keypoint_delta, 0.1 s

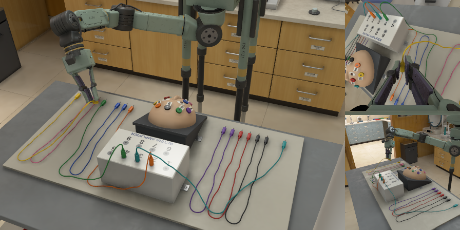R -271 709 999, 32 80 -50, -94 32 -9, 11. Base. Camera 896, -1 62 79, 100 2 0

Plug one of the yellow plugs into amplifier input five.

R519484473495468460515460457
